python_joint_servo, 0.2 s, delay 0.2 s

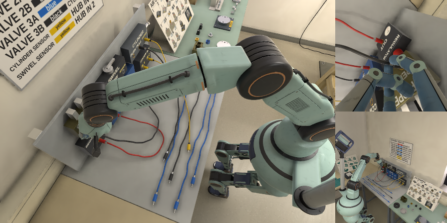R joints -27 35 63 -19 52 34, 637 266 204, 42 0 -91, 91 1 42, 15, tips 0 28 101, 10 -1 146, -9 -1 146. Torso joints 216. Base. Camera 312 435 787, 17 -49 -86, -94 -34 1
arm.servo_j([-0.466, 0.617, 1.103, -0.336, 0.899, 0.601])
arm.gripper.move(0.015)
arm.move_thumb(0.000, 0.028, 0.101)
arm.move_index(0.010, -0.001, 0.146)
arm.move_middle(-0.009, -0.001, 0.146)
torso.move(0.216)
base.move(0.000, 0.000, 0.000)

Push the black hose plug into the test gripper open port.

arm.servo_j([-0.474, 0.581, 1.175, -0.356, 0.861, 0.630])
arm.gripper.move(0.004)
arm.move_thumb(0.000, 0.028, 0.100)
arm.move_index(0.001, 0.002, 0.143)
arm.move_middle(-0.003, 0.001, 0.143)
